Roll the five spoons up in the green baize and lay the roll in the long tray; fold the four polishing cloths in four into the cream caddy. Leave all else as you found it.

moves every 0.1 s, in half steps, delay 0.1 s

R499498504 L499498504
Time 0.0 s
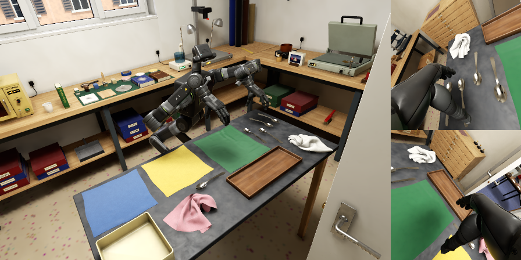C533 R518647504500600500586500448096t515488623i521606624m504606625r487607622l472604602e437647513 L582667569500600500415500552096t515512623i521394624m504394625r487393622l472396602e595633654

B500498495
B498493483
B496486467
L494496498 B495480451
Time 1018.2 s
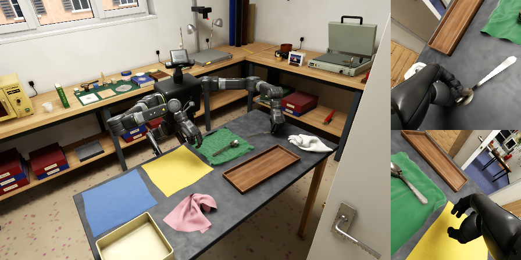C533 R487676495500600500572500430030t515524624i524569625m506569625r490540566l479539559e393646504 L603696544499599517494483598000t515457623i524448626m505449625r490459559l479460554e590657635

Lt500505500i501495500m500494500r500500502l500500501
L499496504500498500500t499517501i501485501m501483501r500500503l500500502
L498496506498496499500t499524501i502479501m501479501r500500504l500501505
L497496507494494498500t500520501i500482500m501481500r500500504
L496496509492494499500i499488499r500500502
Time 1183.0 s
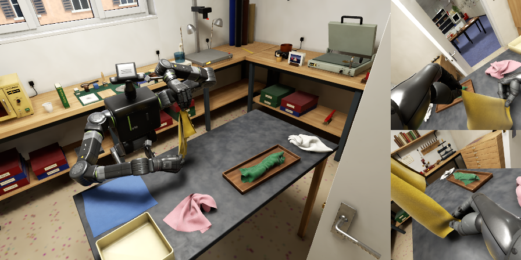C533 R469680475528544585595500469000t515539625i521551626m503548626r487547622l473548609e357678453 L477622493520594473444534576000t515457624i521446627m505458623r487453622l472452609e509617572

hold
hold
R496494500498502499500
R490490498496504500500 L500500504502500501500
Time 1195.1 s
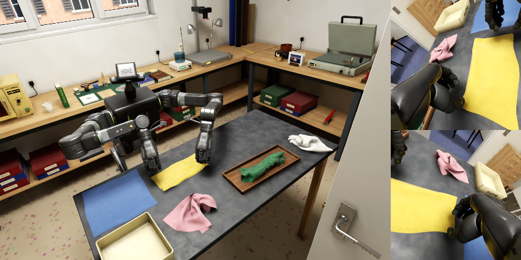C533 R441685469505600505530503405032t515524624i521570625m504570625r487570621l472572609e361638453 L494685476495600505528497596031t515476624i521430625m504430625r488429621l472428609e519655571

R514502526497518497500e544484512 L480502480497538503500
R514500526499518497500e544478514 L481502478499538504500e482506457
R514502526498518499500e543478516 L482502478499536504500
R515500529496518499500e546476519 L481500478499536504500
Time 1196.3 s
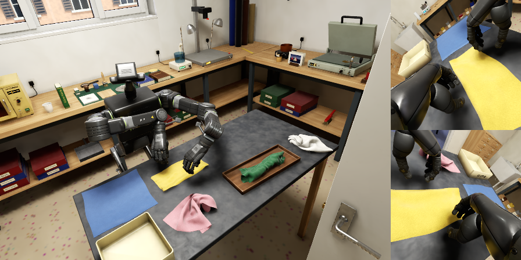C533 R451688484510599495488497401032t515524624i521570625m504570625r487570621l472572609e389624466 L482688463492599508588503547031t515476624i521430625m504430625r488429621l472428609e502657542

R523514507500526500500e541486533 L470512499500538500500
R523516507500526500500e542494531 L469516503500536500500
R521518506500524500500 L471518504500534500500
R518520503500522500500 L475520503500530500500
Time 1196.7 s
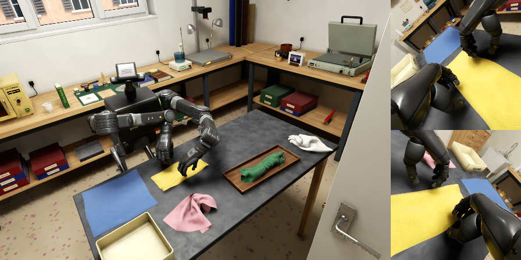C533 R455691485509599494473497404032t515524624i521570625m504570625r487570621l472572609e395622471 L478691463493599509596504526031t515476624i521430625m504430625r488429621l472428609e496657536

R515522501500516500500 L480522503501522498500
R508520501500512500500 L486522503501514498500
R504518501 L492518503
R499516502 L494516504500502500500
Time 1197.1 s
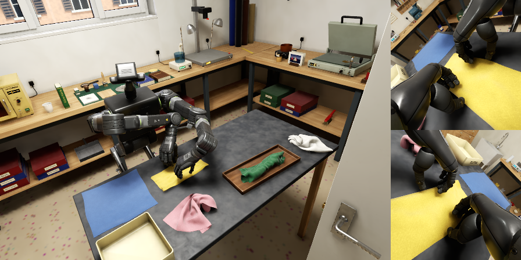C533 R458696485508599493462497408032t515524624i521570625m504570625r487570621l472572609e401626474 L474696463496599510599503510031t515476624i521430625m504430625r488429621l472428609e491658532

R500512500 L497510503
R498508499 L499506504
L497502501
hold
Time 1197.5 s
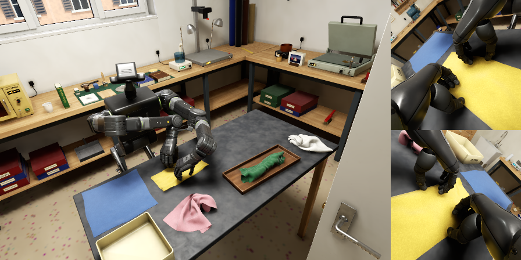C533 R459699485508599493461497408032t515524624i521570625m504570625r487570621l472572609e402628473 L474698464496599510600504509031t515476624i521430625m504430625r488429621l472428609e491659532

hold
hold
R499498502 L499498504
hold
hold
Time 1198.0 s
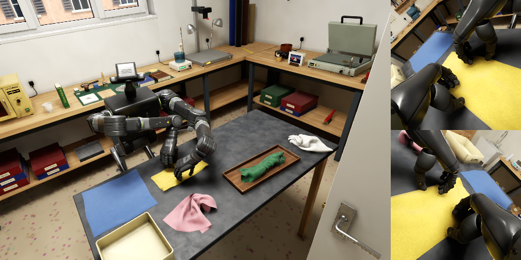C533 R459699485508599493461497408032t515524624i521570625m504570625r487570621l472572609e401628473 L474699464496599510600503509031t515476624i521430625m504430625r488429621l472428609e491660532

R499500502 L497500501
R497502501 L497504503
R497504501 L497504503
L499502504
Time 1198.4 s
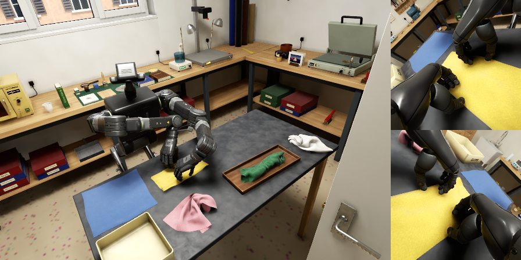C533 R459699485508599493461497408032t515524624i521570625m504570625r487570621l472572609e402628473 L474699464495599510600504509031t515476624i521430625m504430625r488429621l472428609e491660532

R499500502 L499500502
hold
hold
hold
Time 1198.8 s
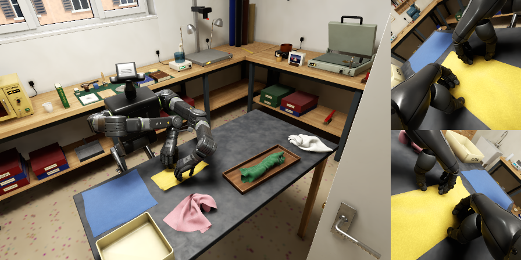C533 R459700485508599493461497408031t515524624i521570625m504570625r487570621l472572609e402629473 L474700464495599510600504509031t515476624i521430625m504430625r488429621l472428609e491660532

R498500499
R500502500 L497502503
Lt499500500
Rm501501500 L499502502m500499500
R497502501t501500500
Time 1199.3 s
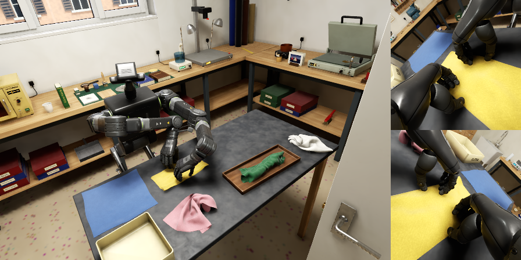C533 R459700485508599493461497408031t515524624i521570625m504570625r487570621l472572609e402629473 L474700464496599510600503509031t515476624i521430625m504431625r488429621l472428609e491660533

hold
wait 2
R500502500t500504500i500495500m499496500r500495500l500495500 Lt500496500i500504500m500504500r500504500l500505500
L497502503
R500502500i500495500r500495500l500495500 Li500504500m500504500r500504500l500505500
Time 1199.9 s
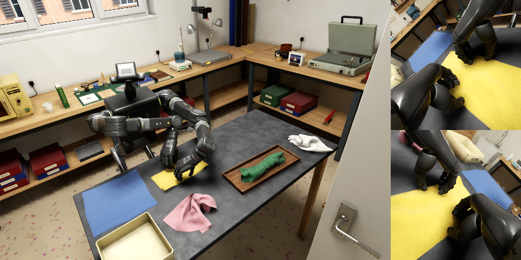C533 R459700485508599493461497408028t515525624i521568625m504568625r487568622l472570609e402629473 L474700464496599510600503509028t515475624i521432625m504431625r488431621l472430609e491660532

Rt500504500i500495500m500496500r500495500l500495500 Lt500496500i500504500m500505500r500504500l500505500
Ri500495500m500496501r500495500l500495500 Li500504500r500504500l500505500
Rt500504500i500495500r500495500l500494500 Lt500496500i500504500m500505500r500504500l500506500
Rt500504500i500494500m500496500r500495500l500494500 L499504502t500496500i500504500m500505500r500504500l500506500
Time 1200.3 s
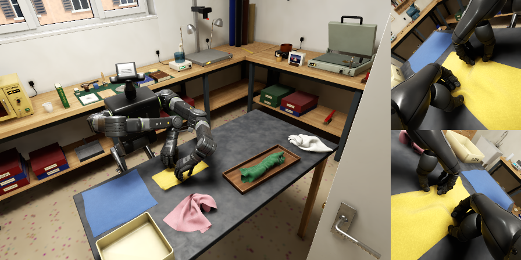C533 R459700485508599493461497408019t515529624i521562626m504564625r487562622l472564609e402629473 L474700464496599510600503509019t515471624i521437625m504436625r488436621l472436609e491661533

R497504501t500504500i500495500m500495500r500495500l500494500 Lt500496500i500504500r500504500l501506500
Rt500504500i500494500m500495500r500495500l501494500 Lt499496500i500504500m500505500r500504500l501506500
Rt499504500i500494500r500495500l501494500 Lt499496500i500505500m500505500r500504500l500506500
Rt499505500i500494500m500501500r500495500l500494500 Lt500495500i500505500m499500500r500504500l500506500
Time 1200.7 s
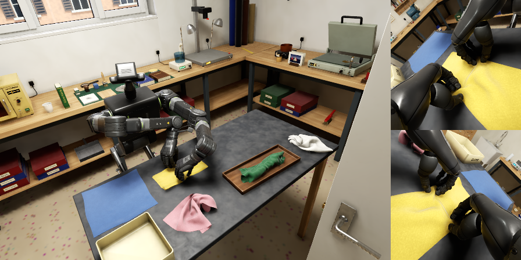C533 R459700484508599493461496408010t516533624i521555626m504561625r487555622l472555609e402629473 L473700464495599510600504509010t515467624i521442625m504440625r488441621l472445609e491661533

Rt499505500i500493499r500495500l500494500 Lt500495500i500505500m500499500r500504500l500506500
Rt500506500i500492498r500495500l500495500 Lt500495500i500505500r500504500
R499502504t500507499r500495500 L502502501t500494500i500505500r500504500
Rt500507499 Lt500494500i500506499r500505500
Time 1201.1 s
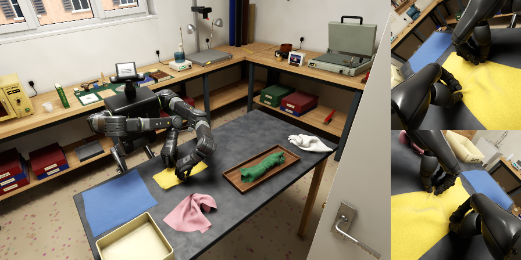C533 R459700485508599493461496408005t516536625i521549625m504562625r487550622l472550610e402629473 L474700464495599510600504509006t515463625i521446626m504439625r488445622l472450610e491661533

R497504501t499508499 Lt500493499i500507498r500505500
L497504501t500491498m500502500l500498500
Rt499508499 Lt502478491i499513495m500505498
Rt500508499 L499504502t504466483i498520491m500509496
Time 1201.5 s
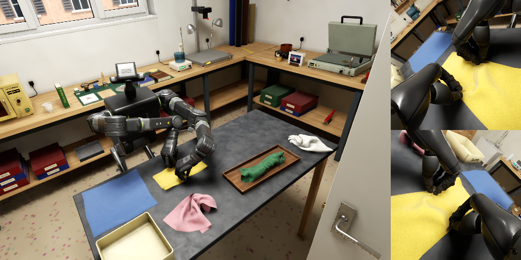C533 R459700485508599493461497408001t515540626i522549625m504563625r487547622l472549610e402629473 L473700464495599510600504509002t516461626i522448626m504440625r487447623l472449609e491661533

R497504501500500500500t501515494i498491496m500497499r500502500l500503500 Lt504462480i497522490m500509496r501507497
Rt503528487i497484493m500493498l500502500
R497502501t505536479i497479489m500490496r500501500 Li498525489
R497502501t506533481 Lt506472484r500502499l500501500
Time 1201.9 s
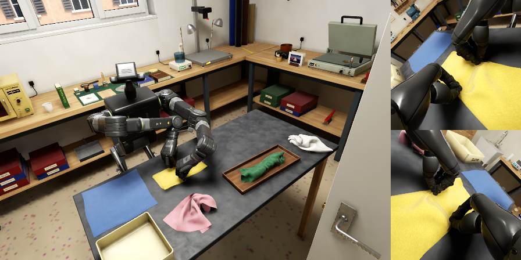C533 R459700484508599493461496408000t512552621i522546624m504559624r487549622l472551609e402629473 L474700464495599511600504509000t512447620i521452625m504444623r488454620l472449609e491661533

Rt507524486i497483491 Lt507478487
Rt507522487 L497500503
R498502499 L496502505
hold
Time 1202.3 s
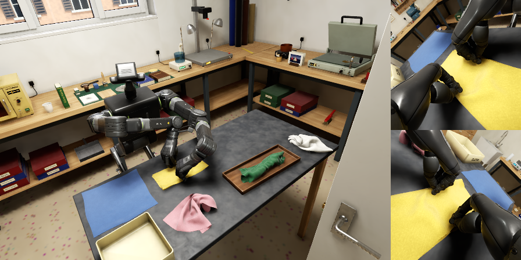C533 R459700484508599493461496408000t511554620i520544623m503559624r487549622l472551609e402629473 L473700464495599510600504509000t512447620i521453625m504444623r488455620l472450609e492661533

R501502498m501494498
L499502504
R501502498
L499502504
